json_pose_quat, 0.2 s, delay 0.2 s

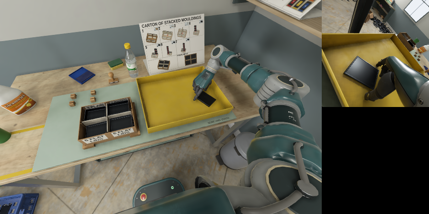R 516 -365 29, 0 -1 -100, -48 88 -1, 61, tips 15 -5 124, 15 100 125, 6 43 74, -10 40 66, -21 39 59. Base. Camera 123 -24 579, 55 -14 -83, -26 -97 0
{"arm": {"position": [0.516, -0.365, 0.029], "rotation": [0.003, 0.247, -0.969, 0.004], "gripper": 0.061, "thumb": [0.015, -0.005, 0.124], "index": [0.015, 0.100, 0.125], "middle": [0.006, 0.043, 0.074], "ring": [-0.010, 0.040, 0.066], "little": [-0.021, 0.039, 0.059]}, "base": [0.000, 0.000, 0.000]}

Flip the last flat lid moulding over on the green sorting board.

{"arm": {"position": [0.516, -0.365, 0.031], "gripper": 0.062, "thumb": [0.015, -0.006, 0.124], "index": [0.014, 0.099, 0.125], "middle": [0.006, 0.044, 0.074]}}
